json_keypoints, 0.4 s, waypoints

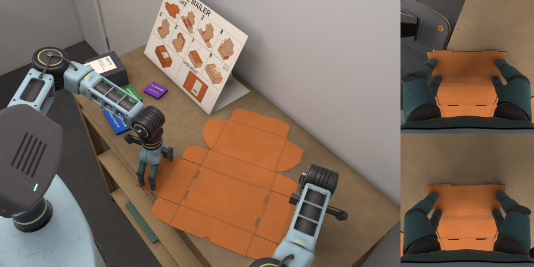R 607 -230 16, 0 0 -100, -88 -47 0, 100, tips 18 -58 131, 19 59 131, -19 58 132, -19 -59 131. L 392 170 15, 1 0 -100, 88 47 1, 101, tips 19 57 131, 19 -60 130, -19 -59 130, -19 57 131. Base. Camera 83 -454 1018, 39 50 -77, 79 -61 0
{"right": {"points": [606.8, -229.3, 135.7, 659.8, -201.4, 15.5, 553.5, -258.0, 15.9], "thumb": [18.5, -58.1, 131.1], "index": [18.6, 58.5, 131.5], "middle": [-18.6, 57.7, 131.7], "ring": [-18.6, -58.8, 131.2]}, "left": {"points": [391.0, 170.1, 135.2, 445.3, 198.1, 15.6, 338.6, 141.6, 14.8], "thumb": [18.6, 56.8, 131.1], "index": [18.6, -60.1, 130.5], "middle": [-18.6, -59.0, 130.4], "ring": [-18.6, 57.1, 131.3]}, "base": [0.0, 0.0, 0.000]}

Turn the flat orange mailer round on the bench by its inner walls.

{"right": {"points": [560.6, -249.0, 130.4, 607.8, -236.1, 10.2, 512.6, -262.6, 10.6], "thumb": [18.5, -50.2, 133.0], "index": [18.6, 46.5, 133.3], "middle": [-18.6, 46.3, 133.3], "ring": [-18.6, -46.8, 133.1]}, "left": {"points": [439.9, 189.6, 130.7, 497.0, 204.9, 10.6, 382.8, 173.0, 10.8], "thumb": [18.6, 58.1, 130.7], "index": [18.6, -57.1, 130.5], "middle": [-18.6, -57.1, 131.4], "ring": [-18.6, 58.2, 131.2]}, "base": [0.1, 0.0, 0.000]}
